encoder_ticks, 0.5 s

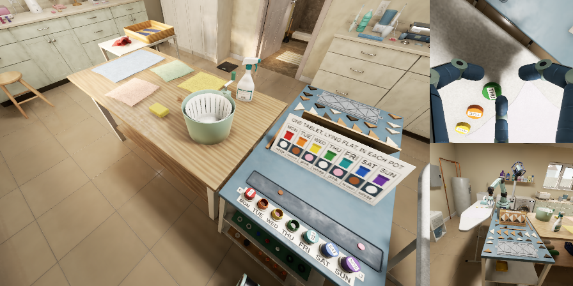R joints 26 27 84 6 61 -33, 479 -236 150, -1 1 -100, 100 7 -1, 47, tips 0 -32 133, 27 16 133, -27 16 133. Torso joints 202. Base. Camera 38 256 665, 51 38 -77, 60 -80 0
2347,2359,3001,2115,2738,1676,47,0,-32,133,27,16,133,-27,16,133,202,0,0,2048

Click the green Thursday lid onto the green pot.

2399,2455,2870,2116,2772,1701,47,0,-32,133,28,16,133,-27,16,133,202,0,0,2048
